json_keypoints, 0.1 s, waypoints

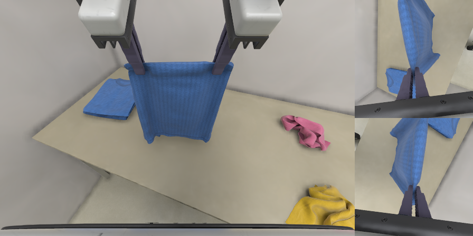R 455 -101 1201, 38 0 -92, 92 -1 38, 8. L 455 94 1201, 37 0 -93, -93 0 -37, 7. Base. Head 0 50. Camera 147 -1 1369, 64 0 -77, 0 -100 0
{"right": {"points": [409.3, -101.1, 1312.4, 442.3, -100.7, 1196.2, 467.8, -100.9, 1206.7]}, "left": {"points": [410.4, 93.9, 1312.3, 442.6, 94.3, 1195.9, 468.1, 94.3, 1206.2]}, "base": [0.0, 0.0, 0.000], "head": [0.001, 0.874]}

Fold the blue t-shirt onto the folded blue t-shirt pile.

{"right": {"points": [408.4, -100.4, 1313.0, 442.9, -100.2, 1197.4, 465.5, -100.3, 1206.8]}, "left": {"points": [409.8, 95.9, 1312.4, 442.8, 95.8, 1196.3, 466.8, 95.5, 1206.0]}, "base": [0.0, 0.0, 0.042], "head": [-0.004, 0.872]}
